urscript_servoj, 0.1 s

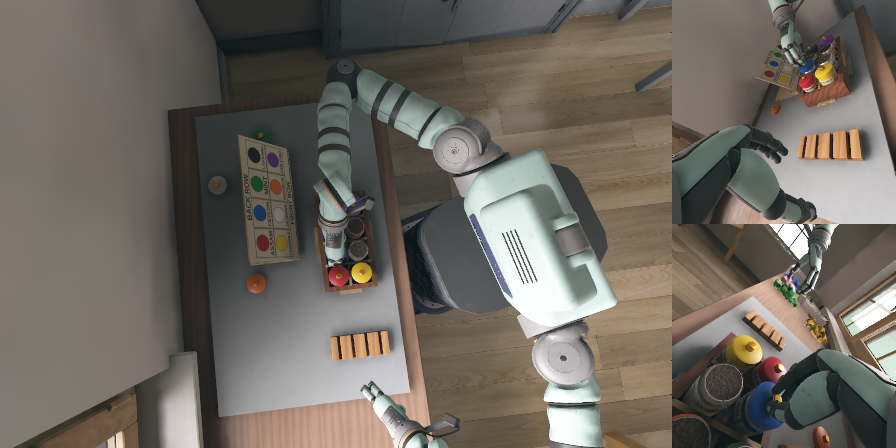R joints 62 73 -33 131 107 -75 27, 443 -138 123, 3 4 -100, 45 89 5, 6, tips 13 29 104, 18 49 105, 3 48 105. L joints 86 92 -59 124 125 -63 9, 469 201 165, 0 0 -100, -50 87 0, 59, tips 13 -3 105, 18 -75 105, 3 -75 105. Torso joints 140. Base. Camera 469 -70 1105, -5 -13 -99, -93 38 0
servoj([1.0805, 1.2819, -0.5801, 2.2913, 1.8730, -1.3063, 0.4795]) # right
rq_move(236) # right
set_thumb([0.013, 0.029, 0.104]) # right
set_index([0.018, 0.049, 0.105]) # right
set_middle([0.003, 0.048, 0.105]) # right
servoj([1.5090, 1.6108, -1.0297, 2.1613, 2.1836, -1.0964, 0.1547]) # left
rq_move(67) # left
set_thumb([0.013, -0.003, 0.105]) # left
set_index([0.018, -0.075, 0.105]) # left
set_middle([0.003, -0.075, 0.105]) # left
set_torso([0.140])
set_base([0.000, 0.000, 0.0000])

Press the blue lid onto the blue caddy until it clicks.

servoj([1.0601, 1.2782, -0.5839, 2.2942, 1.8504, -1.2964, 0.4712]) # right
rq_move(255) # right
set_thumb([0.013, 0.038, 0.102]) # right
set_index([0.017, 0.042, 0.103]) # right
set_middle([0.003, 0.045, 0.104]) # right
servoj([1.5093, 1.6107, -1.0298, 2.1618, 2.1831, -1.0965, 0.1556]) # left
set_thumb([0.013, -0.003, 0.104]) # left
set_base([0.000, 0.000, 0.0001])
